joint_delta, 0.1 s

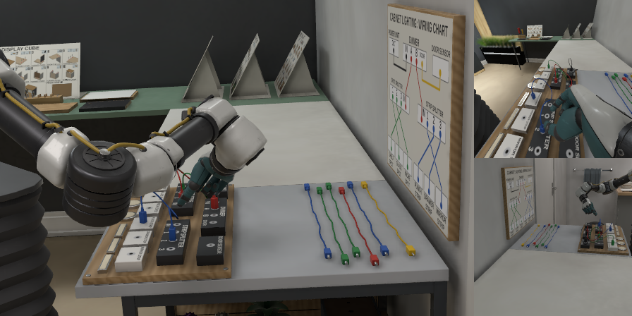R joints 3 65 110 114 -71 -13, 371 -279 948, -35 52 -77, 78 63 7, 12, tips 15 28 124, 15 66 125, 7 43 73, -10 40 65, -21 39 58. Torso joints 346. Base. Camera -452 -1299 1363, 67 70 -25, 71 -70 -6

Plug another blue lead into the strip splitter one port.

R586512537460483631499t500499500i500500500m500500500r500500501l500500501 B500500500
